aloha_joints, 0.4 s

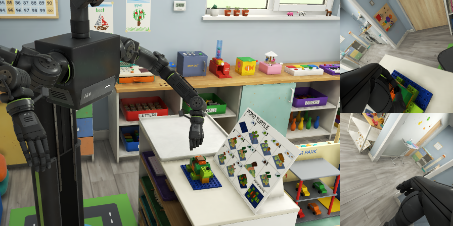R joints 55 139 -60 144 82 -43 47, 277 -441 421, -1 0 -100, 92 -39 0, 81, tips 13 -10 103, 18 89 104, 3 90 105, -11 90 102, -24 88 86. L joints -5 68 -25 97 102 -46 -73, 364 345 101, 0 0 -100, -38 92 0, 5, tips 15 -26 90, 15 -50 91, 6 -38 52, -9 -36 47, -19 -35 42. Torso joints 837. Base. Camera 926 -1015 910, -41 82 -40, 88 47 5
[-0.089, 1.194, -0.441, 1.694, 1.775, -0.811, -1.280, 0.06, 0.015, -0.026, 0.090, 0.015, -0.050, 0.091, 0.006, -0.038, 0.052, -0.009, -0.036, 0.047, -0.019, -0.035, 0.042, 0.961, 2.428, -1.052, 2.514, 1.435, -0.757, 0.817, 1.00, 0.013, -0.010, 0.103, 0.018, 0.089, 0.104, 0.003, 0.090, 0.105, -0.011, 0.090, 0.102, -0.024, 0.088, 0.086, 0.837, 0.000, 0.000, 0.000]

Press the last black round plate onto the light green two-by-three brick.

[0.313, 0.893, -0.610, 1.506, 1.548, -1.066, -1.234, 0.00, 0.015, -0.032, 0.088, 0.016, -0.045, 0.089, 0.006, -0.037, 0.053, -0.009, -0.036, 0.047, -0.018, -0.035, 0.042, 0.962, 2.429, -1.053, 2.514, 1.435, -0.756, 0.816, 1.00, 0.013, -0.010, 0.103, 0.018, 0.089, 0.104, 0.003, 0.090, 0.105, -0.011, 0.090, 0.102, -0.024, 0.088, 0.086, 0.837, 0.000, 0.000, 0.000]
